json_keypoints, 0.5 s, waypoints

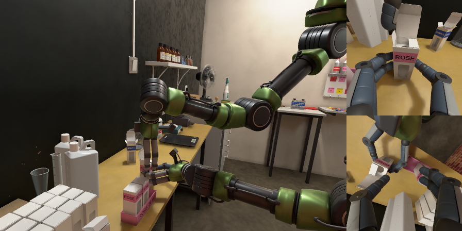R 608 104 128, 0 0 -100, -55 83 0, 63, tips 0 -40 145, 12 40 147, -12 40 147. L 628 44 52, 97 -1 -26, -1 -100 0, 36, tips 0 26 145, 12 -27 147, -12 -27 147. Base. Camera 347 675 422, 30 -93 -21, -95 -31 5
{"right": {"points": [607.8, 104.1, 248.4, 630.5, 69.1, 128.5, 584.7, 138.6, 128.4], "thumb": [0.0, -40.4, 145.4], "index": [11.5, 40.0, 146.6], "middle": [-11.5, 40.0, 146.6]}, "left": {"points": [512.4, 44.7, 83.0, 628.2, 16.1, 52.3, 628.5, 71.9, 52.3], "thumb": [0.0, 26.2, 145.3], "index": [11.5, -26.7, 146.5], "middle": [-11.5, -26.8, 146.5]}, "base": [0.0, 0.0, 0.000]}

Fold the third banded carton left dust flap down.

{"right": {"points": [608.7, 88.0, 227.9, 632.3, 55.9, 107.8, 584.7, 119.9, 107.9], "thumb": [0.0, -39.6, 145.5], "index": [11.5, 36.8, 146.8], "middle": [-11.5, 36.8, 146.7]}, "left": {"points": [512.4, 44.7, 82.9, 628.2, 23.3, 52.2, 628.5, 64.5, 52.1], "thumb": [0.0, 21.3, 144.0], "index": [11.5, -22.0, 145.6], "middle": [-11.5, -22.1, 145.5]}, "base": [0.0, 0.1, 0.000]}
